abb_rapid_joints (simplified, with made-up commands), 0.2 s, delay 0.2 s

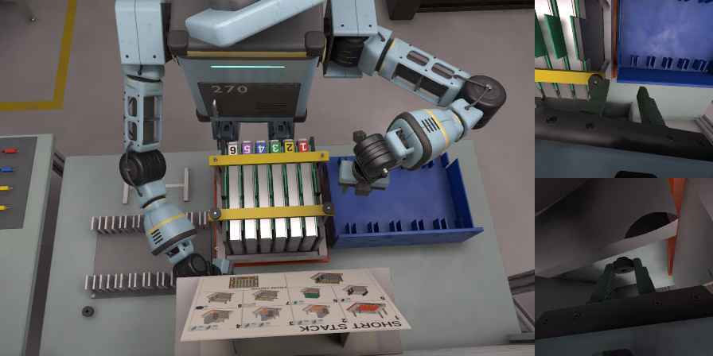R joints 55 11 -55 51 79 -55 116, 551 -25 803, 13 64 -76, -98 18 -1, 30. L joints 99 63 -81 127 96 -98 -122, 345 271 1099, 0 0 -100, 11 99 0, 44. Torso joints 514. Base. Camera 717 39 2119, -37 1 -93, 0 100 1
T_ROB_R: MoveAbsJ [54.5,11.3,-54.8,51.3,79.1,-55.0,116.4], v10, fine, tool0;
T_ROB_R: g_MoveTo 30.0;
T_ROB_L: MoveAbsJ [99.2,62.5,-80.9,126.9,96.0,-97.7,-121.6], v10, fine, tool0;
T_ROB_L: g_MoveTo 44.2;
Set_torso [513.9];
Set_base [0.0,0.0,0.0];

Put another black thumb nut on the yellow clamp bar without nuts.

T_ROB_R: MoveAbsJ [49.8,26.7,-52.1,73.9,79.6,-60.1,124.2], v500, fine, tool0;
T_ROB_R: g_MoveTo 0.0;
Set_base [-0.2,-0.1,0.0];
